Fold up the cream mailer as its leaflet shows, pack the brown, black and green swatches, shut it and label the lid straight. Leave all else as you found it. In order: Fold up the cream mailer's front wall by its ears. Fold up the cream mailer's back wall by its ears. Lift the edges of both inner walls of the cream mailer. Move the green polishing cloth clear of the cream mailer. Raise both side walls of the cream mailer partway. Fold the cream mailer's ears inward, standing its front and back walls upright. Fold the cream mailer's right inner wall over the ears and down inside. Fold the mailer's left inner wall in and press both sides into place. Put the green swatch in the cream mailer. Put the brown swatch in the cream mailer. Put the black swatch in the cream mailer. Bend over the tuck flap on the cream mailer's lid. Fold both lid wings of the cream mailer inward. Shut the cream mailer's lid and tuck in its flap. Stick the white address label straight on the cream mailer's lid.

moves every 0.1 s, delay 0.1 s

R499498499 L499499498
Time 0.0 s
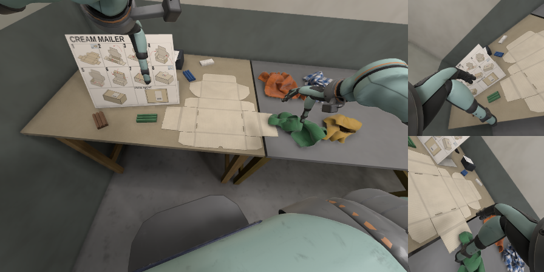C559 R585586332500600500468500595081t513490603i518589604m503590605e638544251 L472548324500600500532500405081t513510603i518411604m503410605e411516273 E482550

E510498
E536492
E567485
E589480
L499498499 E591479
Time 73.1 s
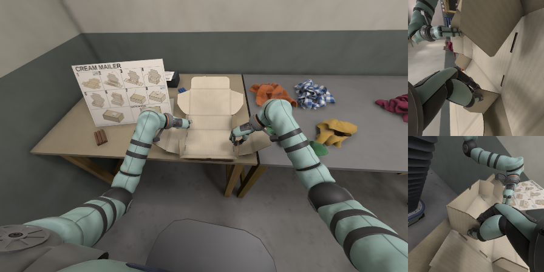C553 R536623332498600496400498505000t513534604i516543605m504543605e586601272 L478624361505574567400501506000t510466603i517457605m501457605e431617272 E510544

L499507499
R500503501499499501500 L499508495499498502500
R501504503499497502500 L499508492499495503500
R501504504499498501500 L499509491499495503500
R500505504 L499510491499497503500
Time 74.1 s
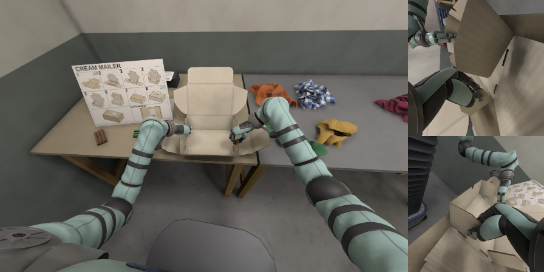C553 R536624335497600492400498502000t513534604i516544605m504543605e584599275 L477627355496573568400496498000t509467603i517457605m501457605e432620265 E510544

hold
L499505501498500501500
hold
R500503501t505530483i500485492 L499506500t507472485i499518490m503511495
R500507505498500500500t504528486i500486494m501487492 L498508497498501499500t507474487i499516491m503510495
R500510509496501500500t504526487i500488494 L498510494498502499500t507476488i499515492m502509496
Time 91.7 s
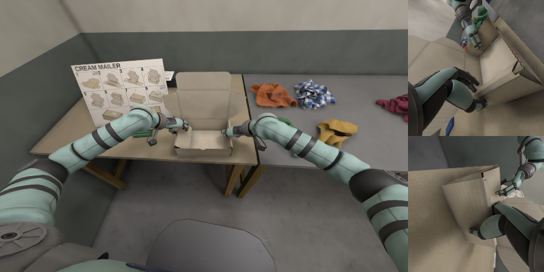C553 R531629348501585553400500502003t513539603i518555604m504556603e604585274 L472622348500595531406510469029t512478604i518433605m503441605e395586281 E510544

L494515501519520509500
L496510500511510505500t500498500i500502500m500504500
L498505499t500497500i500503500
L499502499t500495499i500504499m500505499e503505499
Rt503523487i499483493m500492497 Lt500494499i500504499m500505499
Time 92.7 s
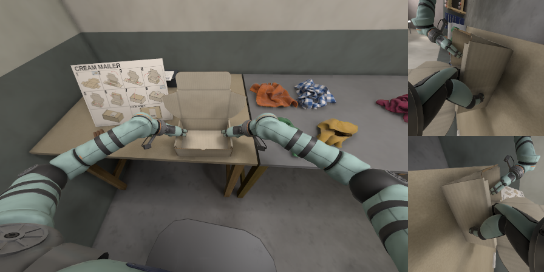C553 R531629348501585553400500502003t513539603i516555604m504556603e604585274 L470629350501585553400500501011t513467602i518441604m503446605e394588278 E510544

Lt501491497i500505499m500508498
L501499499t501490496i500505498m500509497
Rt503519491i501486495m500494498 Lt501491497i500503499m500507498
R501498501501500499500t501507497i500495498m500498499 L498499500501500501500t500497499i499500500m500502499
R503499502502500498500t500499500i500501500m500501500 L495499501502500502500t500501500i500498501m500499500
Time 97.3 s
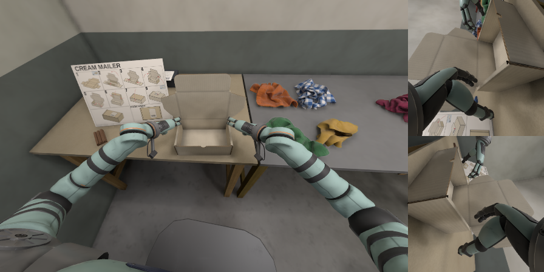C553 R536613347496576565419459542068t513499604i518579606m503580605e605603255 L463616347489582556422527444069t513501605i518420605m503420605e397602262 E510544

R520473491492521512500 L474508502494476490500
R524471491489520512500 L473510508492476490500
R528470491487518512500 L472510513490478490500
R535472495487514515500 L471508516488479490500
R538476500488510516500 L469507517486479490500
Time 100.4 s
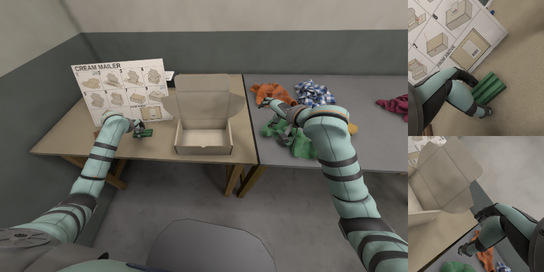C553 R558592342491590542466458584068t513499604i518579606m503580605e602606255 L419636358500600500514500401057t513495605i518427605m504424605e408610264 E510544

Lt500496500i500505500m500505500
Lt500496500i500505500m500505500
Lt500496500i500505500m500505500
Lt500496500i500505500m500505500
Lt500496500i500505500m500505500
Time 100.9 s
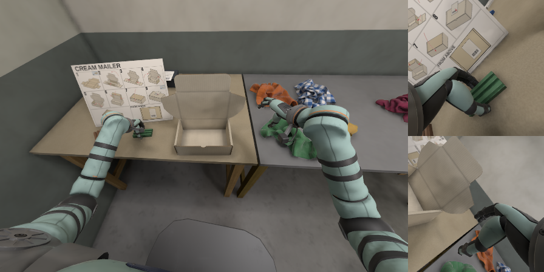C553 R558592342491590542466458584068t513499604i518579606m503580605e602606255 L419636358500600500514500401046t513490605i518431605m504432605e408610264 E510544

Lt500501500i500505500m500499500
Li500505500
Lt500499500i500501500m500501500
Lt501490499i500505499m500504499
Lt501482497i500510498m500507499
Lt501478496i500513498m500507499
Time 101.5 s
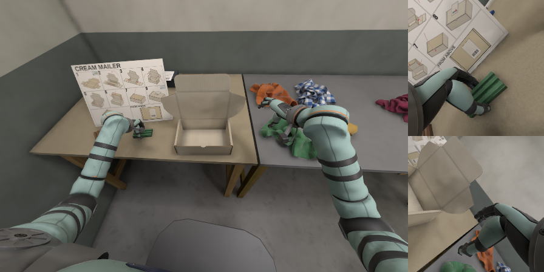C553 R558592342491590542466458584068t513499604i518579606m503580605e602606255 L419636358500600500514500401042t513489604i518435605m504434605e408610264 E510544

hold
Lt501479496i499514497m500509498
hold
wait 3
L500492499
L503484498
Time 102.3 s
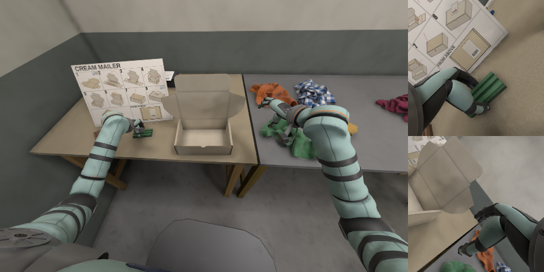C553 R558592342491590542466458584068t513499604i518579606m503580605e602606255 L419636358500600500514500401041t513488604i517435605m503435605e408610264 E510544

L519478492501499499500
L536475485501498499500
L544474483500498499500
L546474484500499498500
L547475485
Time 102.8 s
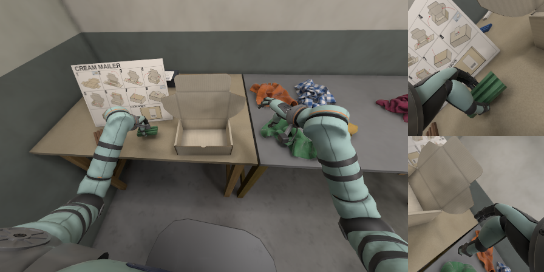C553 R558592342491590542466458584068t513499604i518579606m503580605e602606255 L432625353501600501516501401041t513488604i517436605m503435605e413613266 E510544

L547476487500499498500
L548478489500499498500
L549480490499500498500
L550482493
L551487496498501499500e536495517
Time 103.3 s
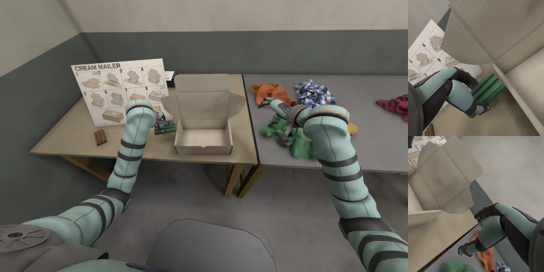C553 R558592342491590542466458584068t513499604i518579606m503580605e602606254 L458613347505600501517500402041t513488604i517436605m503435605e432616273 E510544

L551496498497503499500e522491517
L549506498496506500500e514491515
L540521492497509502500e502497504
L528534487499510503500e489503495
R499498499 L510541496502508502500e473502495
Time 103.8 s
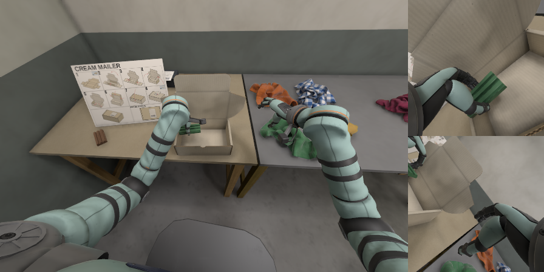C553 R558592342491590542466458584068t513499604i518579606m503580605e601606254 L485615345503600495509495401041t513488604i517436605m503435605e444613279 E510544

L496544508505506501500
L493534509
L496520503t501484498i500510499m500506499
L499508499t500494500i500503500m500502500
L499502499501500500500t500501500i500499500m500499500
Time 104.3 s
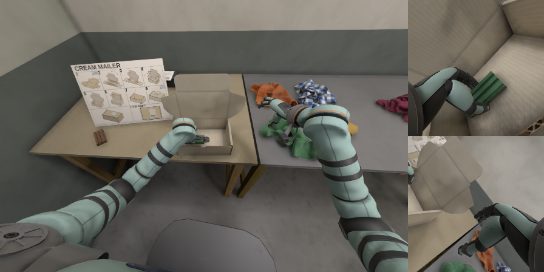C553 R558592342491590542466458584068t513499604i518579606m503580605e602606254 L487634346500600499500499400041t513488604i517435605m503435605e434614277 E510544

L499499499t500501500i500499500m500499500
Lt500501500i500498500m500498500
Lt500502500i500498500m500498500
Lt500505500i500494500m500494500
Lt500507500i500493500m500492500
Lm500492500
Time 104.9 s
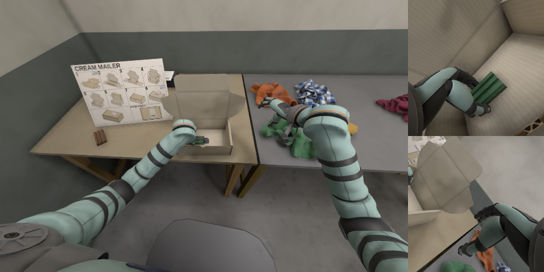C553 R558592342491590542466458584068t513499604i518579606m503580605e602606255 L487635346500600500500500400048t512492605i517431605m503432605e433614277 E510544

Lt500502500m500494500
Lt500499500m500496500
hold
hold
L500490499t500505500i500494500m501493500
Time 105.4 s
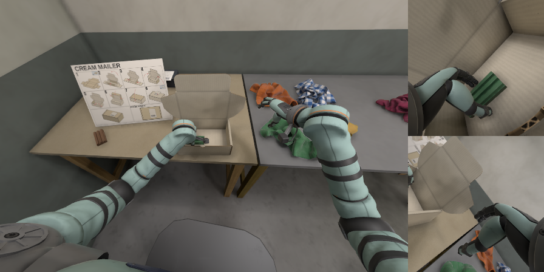C553 R558592342491590542466458584068t513499604i518579606m503580605e602606255 L487635346500600500500500400059t512496605i517426605m503423605e433614276 E510544

L498480499499501501500m501492500
L487468500496507504500m500497500e499491513
L476459501493514506500m500502500e493486518
L467460500494516505500e484486514
L461465499498517502500
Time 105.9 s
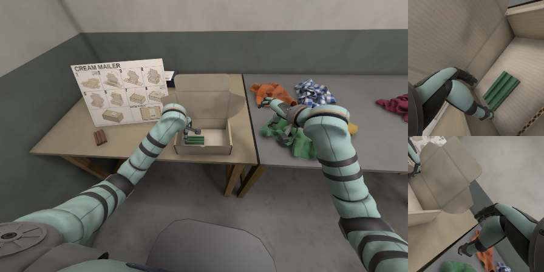C553 R558592342491590542466458584068t513499604i518579606m503580605e601606255 L479620346494600494486493401069t512501605i517420605m504419605e432611281 E510544

L454476497501516499500
L448487496503515497500
L446496496505514496500e461500472
L447503496505512497500e469503468
L448507497505511499500e474501470
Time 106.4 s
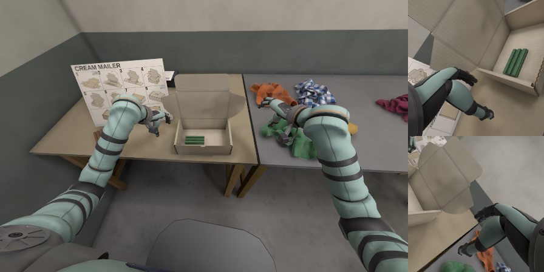C553 R558592342491590542466458584068t513499604i518579606m503580605e602606254 L453612345497600501458499409069t512501605i517420605m504420605e412607274 E510544

L448508499504511500500e479500473
L448509500504510501500e483498478
L449509500504510502500e486497482
L449508501504510502500e488496488
L449508502503509503500e489494493
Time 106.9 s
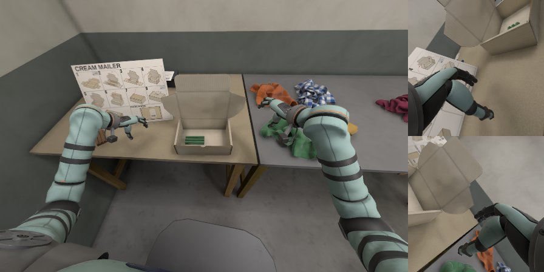C553 R559592343491590542466458584068t513499604i518579606m503580605e602606255 L424618345498600509441506420069t512501605i517420605m504420605e400607259 E510544

L449508503503509504500e490492498
L450507504503509504500e491491502
L449506504503509505500e492489507
L449505505503510506500e492487511
L450504505503509506500e493485515
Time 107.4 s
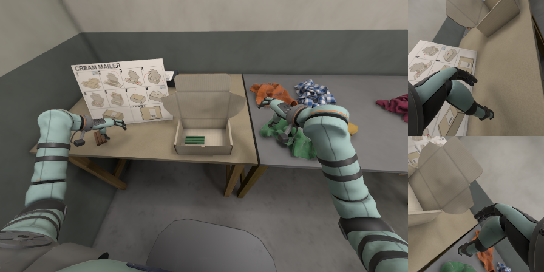C553 R559592343491590542466458584068t513499604i518579606m503580605e602606255 L395623347494599516427506432069t512501605i517420605m504420605e395602258 E510544

L450504506503509506500e494483519
L452502507502509507500
L458501506502507507500
L473499503501505505500
L488498501
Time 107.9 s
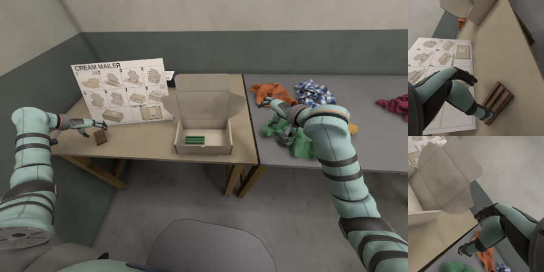C553 R559592342491590542466458584068t513499604i518579606m503580605e602606254 L369625350488597522417502445069t512501605i517420605m504420605e391592268 E510544

hold
hold
L501498499500500501500
hold
L500501499
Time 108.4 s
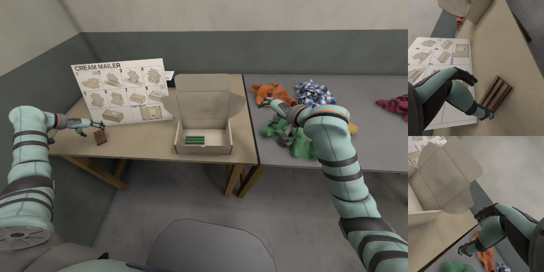C553 R559592342491590542466458584068t513499604i518579606m503580605e602606255 L367625351486597521416500446069t512501605i517420605m504420605e390589270 E510544

L497512500500497500500
L495522501500494500500
L497521500500495501500
L500515499
L501507498
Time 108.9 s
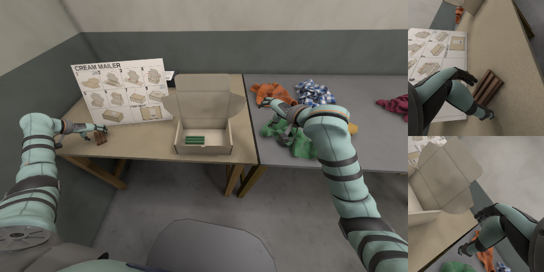C553 R559592342491590542466458584068t513499604i518579606m503580605e602606254 L365634351485597520419500441069t512501605i517420605m504420605e392591271 E510544

hold
L501499499i501500500
Lt500498500i501503500m500503500
Lt500496500i501505500m500505500
Li501506500m500505500
L500499499500500500500t500496500i501507500m500505500
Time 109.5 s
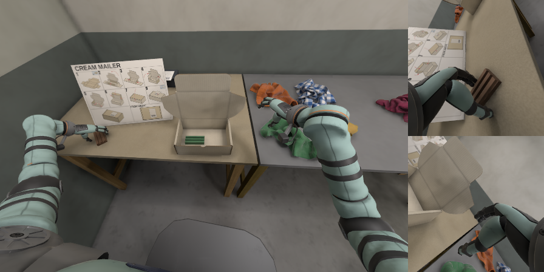C553 R559592343491590542466458584068t513499604i518579606m503580605e602606255 L365636351485597521420500441064t512498605i517421605m504423605e392592271 E510544

Lt500496500i500507501m500505500
Lt500496500i500507501m500505500
Lt500496500i500507501m500505500
Lt500496500i500505500m500505500
Lt500496500m500505500
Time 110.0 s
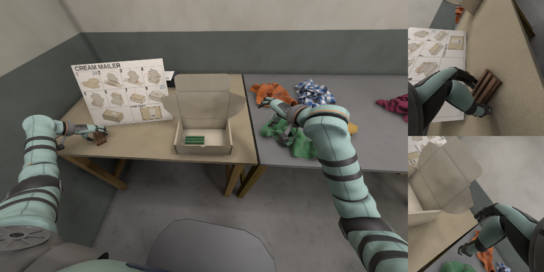C553 R558592343491590542466458584068t513499604i518579606m503580605e602606255 L365635351485597521420500441053t513493605i517426605m504430605e392591272 E510544

Lt500496500i501504500m500505500
Lt500496500i501505500m500505500
Lt500501500m499500500
hold
Li500506500m500499500
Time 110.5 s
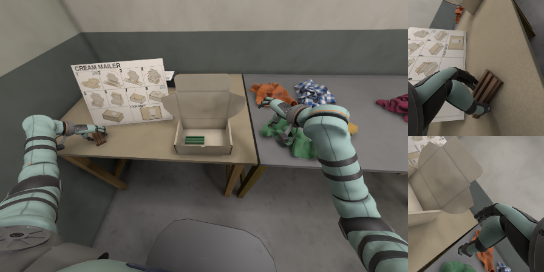C553 R558592342491590542466458584068t513499604i518579606m503580605e602606255 L365635351485597521420500441048t513491605i518427605m503434605e392591272 E510544

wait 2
Li500505500
Li500505500
hold
Li501505500
hold
Li501505500
Li500501500m500501500
Lt500492499i500505500m500503499
Lt501484498i500510499m500506499
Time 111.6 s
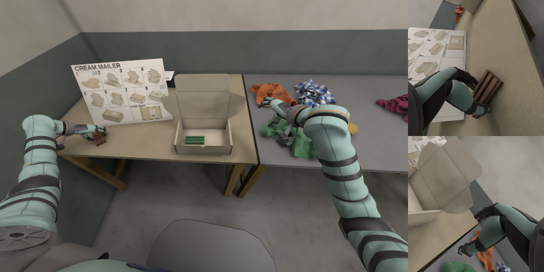C553 R558592343491590542466458584068t513499604i518579606m503580605e602606255 L365635351485597521420500440047t513491605i517431605m504434605e392591272 E510544

Lt501479496i500514498m500507498
Lt501482497m500508498
Lt501481497i500515498m500511498
hold
Lt501481496
Lt500480496
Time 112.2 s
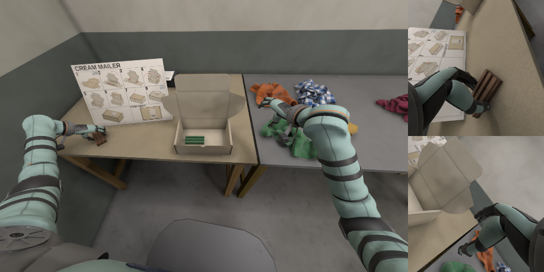C553 R558592343491590542466458584068t513499604i518579606m503580605e602606255 L365635351485597521420500441041t513488605i517434605m503435605e392591272 E510544

hold
hold
L500492498
L504486498
L523486498500498500500t500482497i500510499m500509498
L544488496500496500500t500486498i500508499m500507498
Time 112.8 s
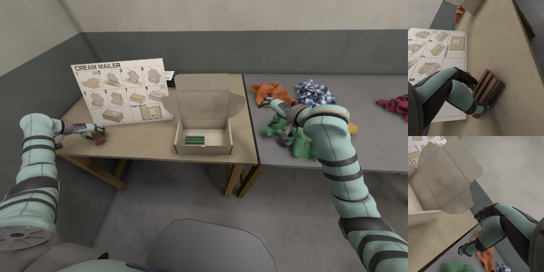C553 R559592342491590542466458584068t513499604i518579606m503580605e602606254 L366633351485597521420500441040t513488605i517435605m503436606e392592270 E510544

L554489494500494500500t500484498i500509499m500508498e510525478
L555490494500494500500t501482497i500511498e512522483
L554490495500494499500t501480496i500512498m501509498e511517488
L554490495499493499500t501478496i500512498e511514492
L554488496499492499500e511511497
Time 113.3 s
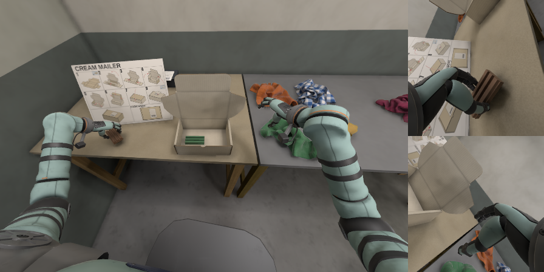C553 R559592343491590542466458584068t513499604i518579606m503580605e602606255 L392628349482597519426499432041t513488605i518435605m503436606e396604259 E510544

L554487496500492500500e512510501
L553486495500492500500e514509505
L553485496500491500500e516508510
L553484496500490500500e518506515
L552484497499489500500e521506519
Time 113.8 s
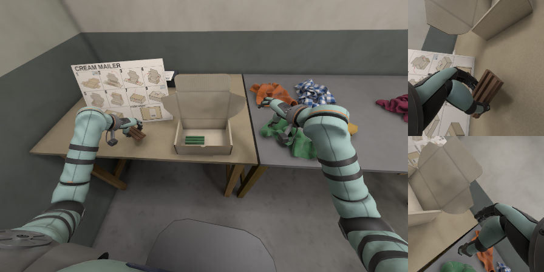C553 R558592343491590542466458584068t513499604i518579606m503580605e602606255 L422621348478596514439498421040t513488605i518435605m504436606e404609260 E510544

L552484497499489500500e526505523
L552484497500488500500e532505524
L552485497500487500500e538505525
L553487498500487500500e545504524
L554490498500487501500
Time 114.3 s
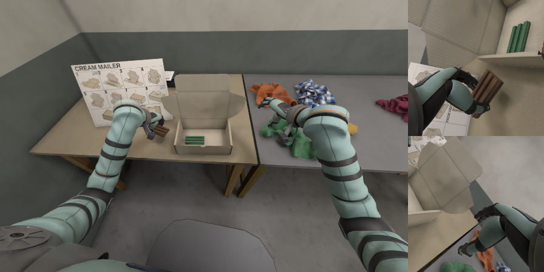C553 R558592342491590542466458584068t513499604i518579606m503580605e602606255 L451614347474596508458497409040t513488605i518435605m504436606e419612272 E510544

L553494498500487501500
L553499498501488500500
L553504498501488500500e535494514
L552510498501489499500e520488518
L549516499501491499500e515486518
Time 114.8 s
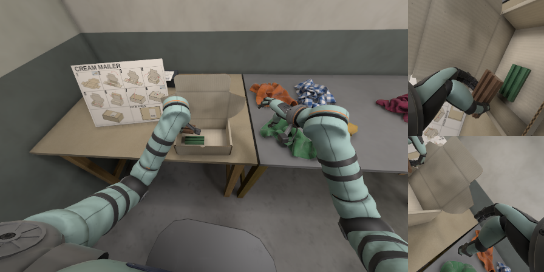C553 R558592342491590542466458584068t513499604i518579606m503580605e601606255 L480612347471596502482497402040t512488605i518435605m504435606e445612282 E510544

L545522499501492499500e518489512
L543527498501493498500e522493506
L542530497501495497500e522494503
L537532498501496497500e519494503
L521527498t502479496m500510497e509496502
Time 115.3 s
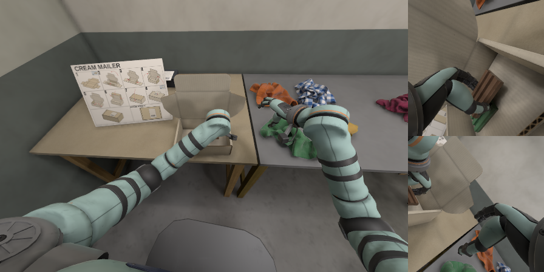C553 R558592342491590542466458584068t513499604i518579606m503580605e601606254 L506626346472596500497499400040t512488605i518435605m504435606e457607287 E510544

L505518499t502484497i499509498m500507498
L498508499t500494500i500503500m500502500
L497502499500500499500t499500500i500499500m500499500
Lt499501500i500498500m500498500
Lt500501500i500498500m500498500
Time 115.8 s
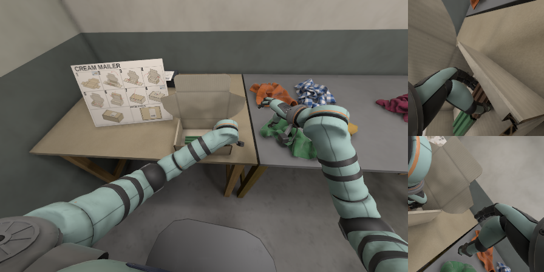C553 R558592342491590542466458584068t513499604i518579606m503580605e602606255 L512635346474597500499500400043t513490605i518435605m504435606e459606287 E510544

Lt500502500i500497500m500497500
Lt500505500i500493500m500494500
Lt500506499i500490500m500493499
Lt500504500i500489500m500495500
Lt500501500i501491500
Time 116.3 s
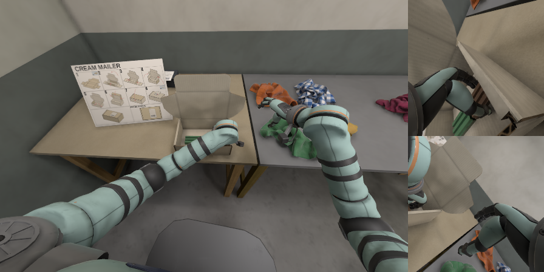C553 R558592343491590542466458584068t513499604i518579606m503580605e601606255 L512635346474597501499500400055t512495604i517428605m504428605e459606287 E510544

hold
L499499500
Li500499500
hold
Li500501500
L499498499t500504500i500497500m499496500
L499490499t500506500i500494500m499494500
L496481499501499500500i500496500
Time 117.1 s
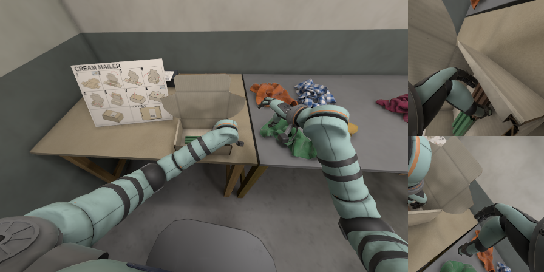C553 R558592342491590542466458584068t513499604i518579606m503580605e601606255 L512635346474597500499500400060t512496605i518422605m504425606e459606287 E510544

L483473498505497497500i500501500
L468468498510495495500
L460466498512494494500e470510494
L459466498512494494500e470507495
L459466499512494495500e472505495
